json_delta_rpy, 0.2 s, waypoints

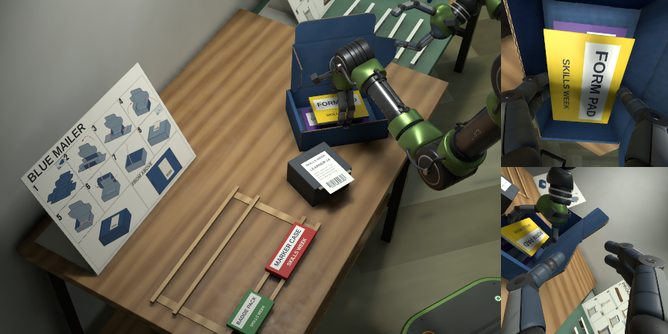R 648 12 239, 38 92 -8, 52 -14 84, 59, tips 0 -39 145, 12 37 146, -12 38 146. L 621 201 74, -1 0 -100, 95 -32 -1, 95, tips 0 56 146, 12 -56 147, -12 -56 147. Base. Camera -458 1082 1444, 56 -32 -76, -50 -87 0

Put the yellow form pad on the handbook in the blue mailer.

{"right": {"position": {"x": -0.1, "y": 0.4, "z": 0.0}, "thumb": {"thumb_x": 0.0, "thumb_y": -0.2, "thumb_z": 0.0}, "index": {"index_x": 0.0, "index_y": 0.3, "index_z": -0.2}, "middle": {"middle_x": 0.0, "middle_y": 0.3, "middle_z": 0.0}}, "left": {"position": {"x": 0.4, "y": 0.4, "z": -28.7}, "rotation": {"roll": -0.4, "pitch": -0.6, "yaw": 0.6}, "grip": 0.63, "thumb": {"thumb_x": 0.0, "thumb_y": -14.1, "thumb_z": 1.0}, "index": {"index_x": 0.0, "index_y": 12.8, "index_z": 0.9}, "middle": {"middle_x": 0.0, "middle_y": 11.8, "middle_z": 1.0}}, "base": {"forward": -0.1, "left": 0.0, "turn_left": 0.0}}
